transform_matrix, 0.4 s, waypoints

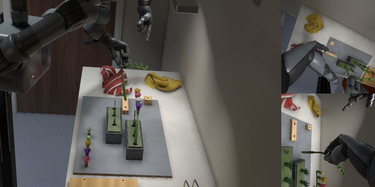R 448 189 303, 49 -41 -77, 60 80 -5, 2, tips 17 38 123, 24 56 124, 6 56 124, -14 43 57. L 487 424 388, -11 -85 -52, -26 -48 84, 70, tips 17 12 122, 29 -105 124, 6 -44 75, -13 -41 66. Base. Camera 752 -1475 1092, -11 87 -48, 98 18 9
right matrix: -0.640 0.596 0.485 0.448 0.437 0.802 -0.407 0.189 -0.632 -0.049 -0.774 0.303; gripper: 0.002; thumb: 0.017 0.038 0.123; index: 0.024 0.056 0.124; middle: 0.006 0.056 0.124; ring: -0.014 0.043 0.057
left matrix: 0.959 -0.262 -0.111 0.487 -0.229 -0.479 -0.847 0.424 0.169 0.838 -0.519 0.388; gripper: 0.070; thumb: 0.017 0.012 0.122; index: 0.029 -0.105 0.124; middle: 0.006 -0.044 0.075; ring: -0.013 -0.041 0.066
base: 0.000 0.000 0.000

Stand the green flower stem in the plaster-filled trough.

right matrix: -0.495 0.838 0.228 0.441 0.700 0.540 -0.467 0.175 -0.515 -0.072 -0.854 0.293; gripper: 0.000; thumb: 0.019 0.051 0.118; index: 0.024 0.050 0.123; middle: 0.006 0.050 0.122
left matrix: 0.959 -0.262 -0.110 0.488 -0.228 -0.479 -0.847 0.423 0.169 0.838 -0.519 0.388; middle: 0.006 -0.044 0.073
